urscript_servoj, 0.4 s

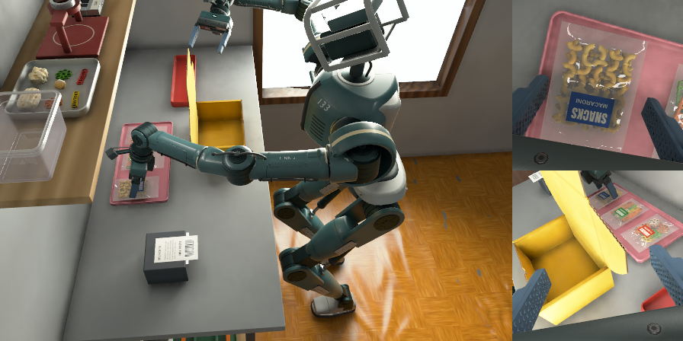R joints 71 89 -60 94 -35 70 -65, 448 -367 252, 38 80 -46, 91 -42 1, 97. L joints 84 -3 -84 31 -110 72 38, 688 48 40, 34 1 -94, 4 -100 1, 92. Torso joints 308. Base. Camera 373 991 1117, -5 -67 -74, -100 7 0
servoj([1.2444, 1.5550, -1.0394, 1.6387, -0.6038, 1.2210, -1.1325]) # right
rq_move(30) # right
servoj([1.4583, -0.0478, -1.4614, 0.5376, -1.9284, 1.2540, 0.6588]) # left
rq_move(42) # left
set_torso([0.308])
set_base([0.000, 0.000, 0.0000])

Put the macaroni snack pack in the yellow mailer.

rq_move(31) # right
servoj([1.4384, -0.0560, -1.4674, 0.5195, -1.9345, 1.2289, 0.6549]) # left
set_base([0.000, 0.000, 0.0001])
